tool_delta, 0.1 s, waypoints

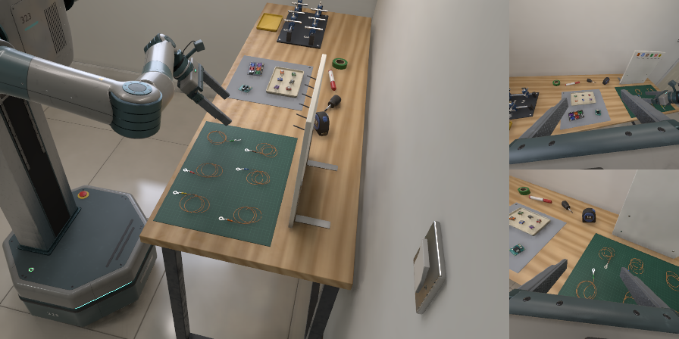R -49 756 1075, 68 73 6, 9 0 -100, 128. L -123 479 1550, 74 51 -45, -36 -27 -89, 128. Base. Camera 887, 4 69 73, 100 -5 0

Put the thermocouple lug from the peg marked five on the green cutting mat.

R513500481500503500500 L500500500500500500500 B499500500
